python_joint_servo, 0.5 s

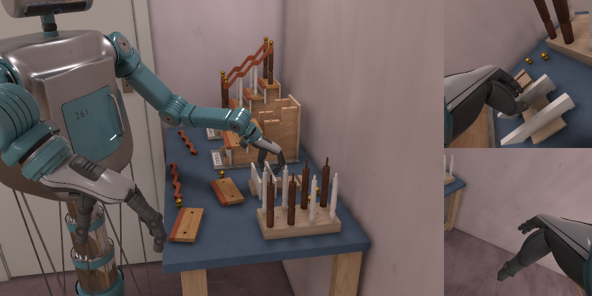R joints 63 57 -26 76 71 -82 -11, 548 -459 1257, 5 2 -100, 96 26 6, 96, tips 15 -12 123, 21 106 124, 4 106 125. L joints 25 27 -19 81 6 -69 45, 541 358 946, 0 0 -100, -88 -48 0, 23, tips 15 -28 125, 21 -66 126, 4 -66 125. Torso joints 472. Base. Camera 863 -806 1597, -36 83 -42, 92 38 -4
right.servo_j([1.093, 0.999, -0.448, 1.328, 1.234, -1.437, -0.192])
right.gripper.move(0.096)
right.move_thumb(0.015, -0.012, 0.123)
right.move_index(0.021, 0.106, 0.124)
right.move_middle(0.004, 0.106, 0.125)
left.servo_j([0.441, 0.466, -0.333, 1.422, 0.103, -1.208, 0.788])
left.gripper.move(0.023)
left.move_thumb(0.015, -0.028, 0.125)
left.move_index(0.021, -0.066, 0.126)
left.move_middle(0.004, -0.066, 0.125)
torso.move(0.472)
base.move(0.000, 0.000, 0.000)

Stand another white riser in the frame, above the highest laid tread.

left.servo_j([0.437, 0.458, -0.336, 1.395, 0.093, -1.179, 0.792])
left.gripper.move(0.003)
left.move_thumb(0.015, -0.038, 0.125)
left.move_index(0.021, -0.054, 0.126)
left.move_middle(0.004, -0.056, 0.125)
